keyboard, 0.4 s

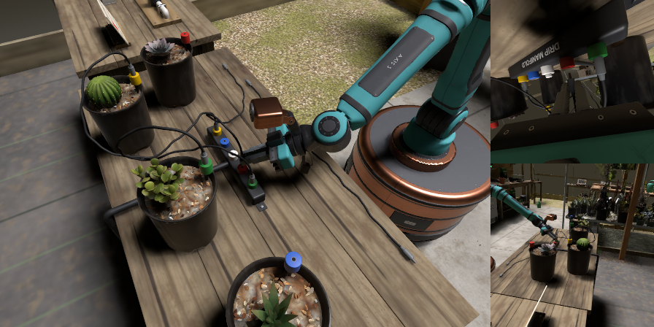R -7 593 499, -91 41 0, 0 0 -100, 12. Camera 685, -1 78 63, 100 1 0

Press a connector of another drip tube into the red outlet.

> a1 f7 x12
